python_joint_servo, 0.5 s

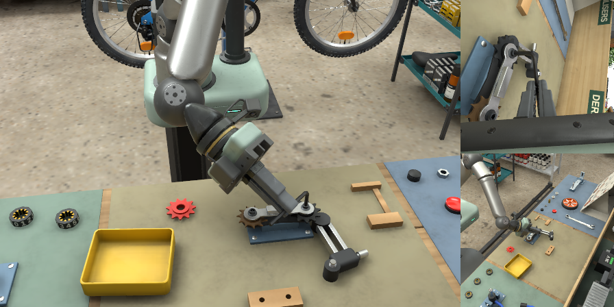R joints -28 35 -39 109 109 59 -34, 663 120 955, 62 63 -47, 36 31 88, 4. Torso joints 440. Base. Camera 1128 -21 1426, -78 10 -62, 13 99 -1
arm.servo_j([-0.490, 0.609, -0.681, 1.908, 1.905, 1.027, -0.594])
arm.gripper.move(0.004)
torso.move(0.440)
base.move(0.000, 0.000, 0.000)

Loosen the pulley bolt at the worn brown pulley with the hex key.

arm.servo_j([-0.370, 0.744, -0.649, 1.659, 1.690, 1.312, -0.564])
arm.gripper.move(0.000)
